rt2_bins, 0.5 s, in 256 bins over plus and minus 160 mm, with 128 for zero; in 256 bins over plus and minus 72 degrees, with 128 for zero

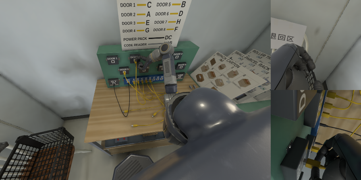R 567 -410 294, 83 55 -5, -6 1 -100, 2, tips 17 35 106, 18 58 109, 7 45 63, -10 43 56, -22 41 51. L 510 350 222, 79 -31 -52, -38 -93 -3, 15, tips 17 -26 107, 17 -68 108, 7 -44 74, -10 -40 66, -21 -39 59. Base. Head -38 48. Camera 94 -49 647, 53 -41 -74, -62 -79 0

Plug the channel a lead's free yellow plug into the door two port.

0 136 123 130 128 128 128 254 128 128 128 128 128 128 128 128 128 128 128 128 128 128 128 128 128 128 128 128 128 215 128 128 128 128 128 128 128 128 128 128 128 128 128 128 128 128 128 128 128 128
